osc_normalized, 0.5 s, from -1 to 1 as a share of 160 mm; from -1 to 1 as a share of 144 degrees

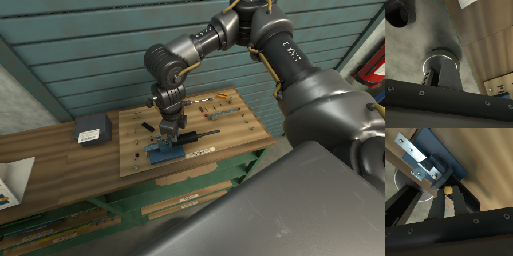R 444 -152 108, 0 0 -100, 71 -70 0, 16. L 429 358 192, 0 0 -100, 63 -78 0, 0. Base. Head -30 52. Camera 116 -38 593, 53 -31 -79, -50 -87 0

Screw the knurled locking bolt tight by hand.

[0.006, -0.009, 0.000, 0.000, 0.000, 0.175, 0.43, 0.000, 0.000, 0.000, 0.000, 0.000, 0.000, 0.99, 0.000, 0.000, 0.000, 0.000, 0.000]
